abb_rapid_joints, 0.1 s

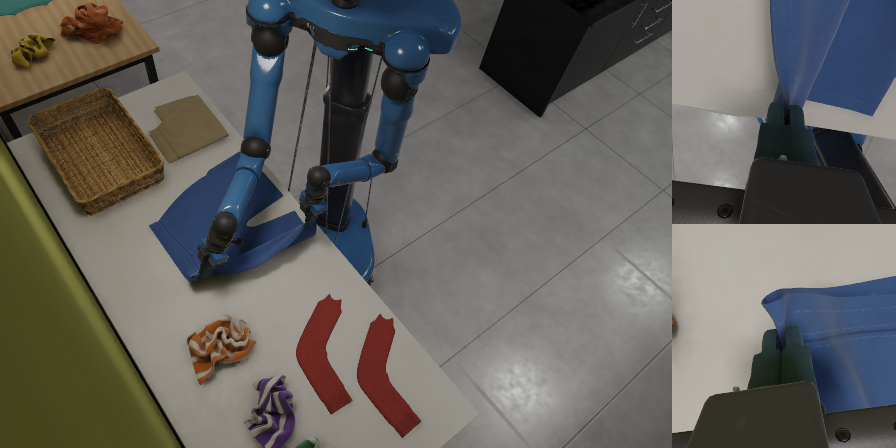R joints -10 26 71 -17 -77 41, 669 -174 895, 38 -22 -90, -50 -87 0, 5. L joints -29 -8 125 0 -112 0, 350 64 931, 8 -5 -100, -50 -87 0, 3. Torso joints 742. Base. Camera 1376 450 2554, -54 -15 -83, -38 92 8
T_ROB_R: MoveAbsJ [-10.1,26.0,70.7,-16.7,-76.8,40.8], vmax, fine, tool0;
T_ROB_R: g_MoveTo 4.8;
T_ROB_L: MoveAbsJ [-29.4,-7.7,124.9,0.1,-111.5,-0.4], vmax, fine, tool0;
T_ROB_L: g_MoveTo 2.6;
Set_torso [742.0];
Set_base [0.0,0.0,0.0];

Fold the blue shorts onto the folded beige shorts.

T_ROB_R: MoveAbsJ [-11.2,27.5,68.2,-17.1,-76.1,42.2], vmax, fine, tool0;
T_ROB_R: g_MoveTo 6.2;
T_ROB_L: g_MoveTo 2.9;
Set_base [-5.5,-10.0,0.0];
